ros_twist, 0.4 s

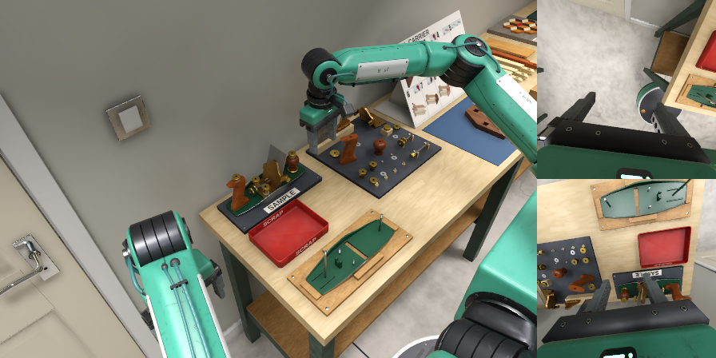R 604 10 258, -1 -3 -100, 3 100 -3, 60. L 463 527 260, 0 0 -100, 0 -100 0, 110. Base. Camera 90 627 894, 56 -46 -69, -69 -72 -9

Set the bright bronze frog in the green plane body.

right_twist: {linear: {x: 0.083, y: -0.216, z: -0.049}, angular: {x: -0.19, y: 0.02, z: -0.11}}
right_gripper: {position: 0.030}
left_twist: {linear: {x: 0.000, y: 0.001, z: 0.000}, angular: {x: 0.00, y: 0.00, z: 0.00}}
left_gripper: {position: 0.110}
cmd_vel: {linear: {x: 0.000, y: 0.000}, angular: {z: 0.000}}
